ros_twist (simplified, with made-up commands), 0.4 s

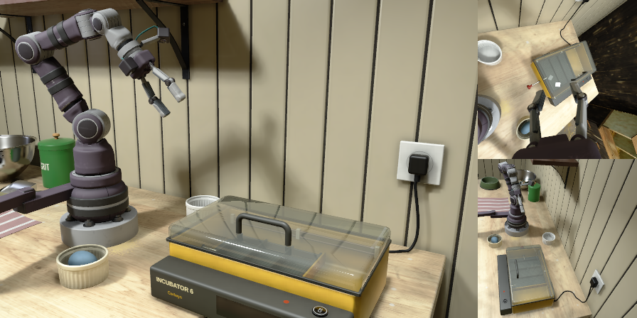R 218 6 317, 60 20 -78, 80 -17 57, 46. Camera 740 -609 405, -50 83 -24, 86 52 0

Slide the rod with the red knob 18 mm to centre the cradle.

twist: {linear: {x: 0.057, y: -0.067, z: -0.218}, angular: {x: -0.86, y: 0.43, z: 1.41}}
gripper: {position: 0.035}
